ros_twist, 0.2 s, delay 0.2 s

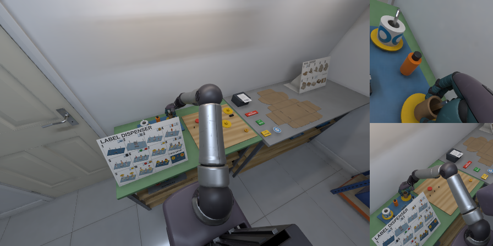R 704 -34 63, 0 1 -100, 79 61 1, 29, tips 15 25 124, 23 69 126, 6 69 125, -10 42 56, -22 42 50. Base. Camera 17 124 763, 62 -25 -75, -37 -93 0

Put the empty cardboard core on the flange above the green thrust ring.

twist: {linear: {x: 0.000, y: 0.000, z: 0.000}, angular: {x: 0.00, y: 0.00, z: 0.00}}
gripper: {position: 0.014}
thumb: {thumb_x: 0.000, thumb_y: 0.000, thumb_z: 0.000}
index: {index_x: 0.000, index_y: 0.000, index_z: 0.000}
middle: {middle_x: 0.000, middle_y: 0.000, middle_z: 0.000}
ring: {ring_x: 0.000, ring_y: 0.000, ring_z: 0.000}
little: {little_x: 0.000, little_y: 0.000, little_z: 0.000}
cmd_vel: {linear: {x: 0.000, y: 0.000}, angular: {z: 0.00}}
